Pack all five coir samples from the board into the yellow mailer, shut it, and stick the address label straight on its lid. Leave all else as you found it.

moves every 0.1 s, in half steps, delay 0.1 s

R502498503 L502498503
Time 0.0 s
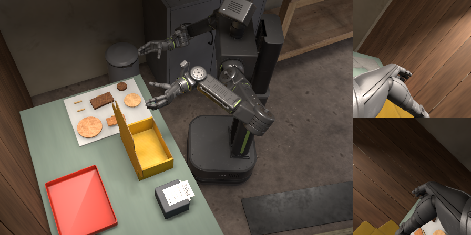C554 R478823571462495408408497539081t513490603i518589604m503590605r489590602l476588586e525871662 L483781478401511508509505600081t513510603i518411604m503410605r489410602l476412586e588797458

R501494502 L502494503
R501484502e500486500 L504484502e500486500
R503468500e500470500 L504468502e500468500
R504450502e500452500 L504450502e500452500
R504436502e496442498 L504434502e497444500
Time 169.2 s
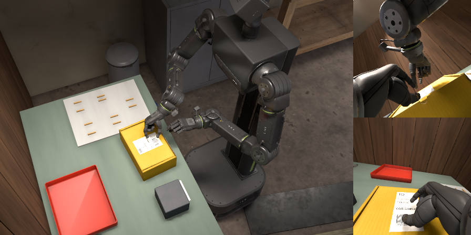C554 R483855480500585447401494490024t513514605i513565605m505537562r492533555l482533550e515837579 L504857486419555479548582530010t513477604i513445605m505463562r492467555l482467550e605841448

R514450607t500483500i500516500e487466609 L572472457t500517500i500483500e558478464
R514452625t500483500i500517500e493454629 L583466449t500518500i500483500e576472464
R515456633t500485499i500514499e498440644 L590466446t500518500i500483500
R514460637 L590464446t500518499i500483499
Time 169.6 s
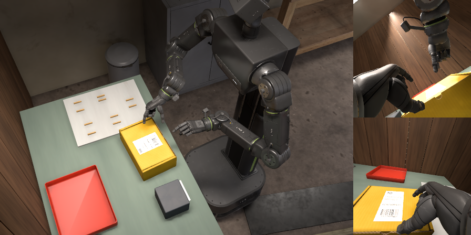C554 R485847498500585447401493490056t513493604i512587605m505537562r492533555l482533550e514831597 L516852479419555479548582531043t513498605i513422606m505463562r492467555l482467550e617836441

R514462635 L585466449
R512468616 L572472455
R510476585 L556478464e540466475
R507486550 L535486476i500499500e524482490
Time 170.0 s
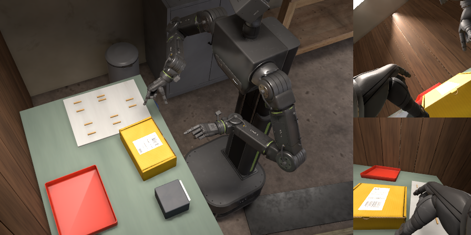C554 R486842518500584446401493490060t513489603i512587604m505537562r492533555l482533550e515818618 L528847472419555479548582530060t513510603i513412604m505463562r492467555l482467550e627828434

hold
hold
L505500497
hold
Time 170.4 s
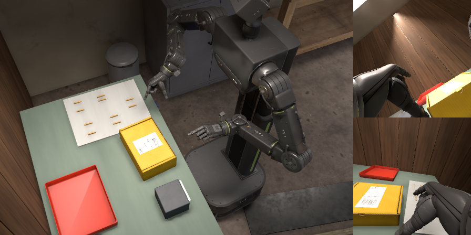C554 R486841521500585447401493490060t513489603i512587604m505537562r492533555l482533550e515815621 L530846471419555479548582530061t513510603i513411604m505463562r492467555l482467550e630826433

hold
hold
hold
R505500497
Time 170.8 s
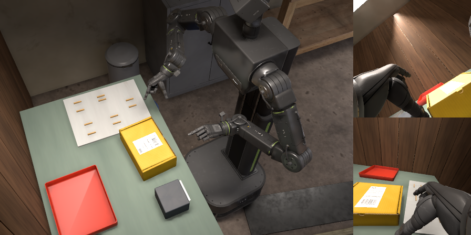C554 R486841521500585447401493490060t513489603i512587604m505537562r492533555l482533550e515815621 L530846471419555479548582530061t513510603i513411604m505463562r492467555l482467550e630826433

hold
hold
hold
